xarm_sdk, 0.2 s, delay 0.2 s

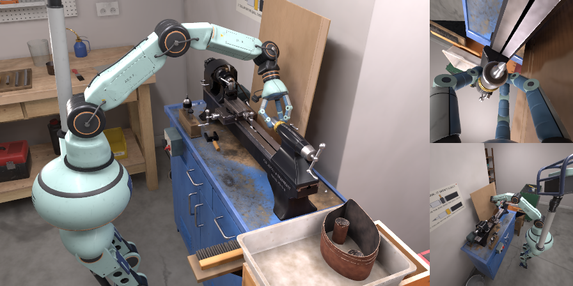R 615 -191 1106, -4 -65 -76, 100 -6 0, 25, tips 0 -43 146, 11 5 147, 1 6 141. Base. Camera -49 -1218 1755, 32 79 -52, 93 -37 0
arm.set_servo_cartesian([615.4, -191.2, 1105.6, -180.0, 40.9, 86.4])
arm.set_gripper_position(148)
arm.move_thumb(0.0, -43.2, 146.0)
arm.move_index(10.6, 4.7, 147.0)
arm.move_middle(0.7, 6.3, 141.2)
base.move(0.0, 0.0, 0.0)

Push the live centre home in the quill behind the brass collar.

arm.set_servo_cartesian([615.1, -192.5, 1105.2, -179.7, 41.0, 86.7])
arm.set_gripper_position(455)
arm.move_thumb(0.0, -64.6, 146.1)
arm.move_index(45.3, 24.8, 145.1)
arm.move_middle(-35.1, 23.2, 146.2)
base.move(0.1, 0.1, 0.0)
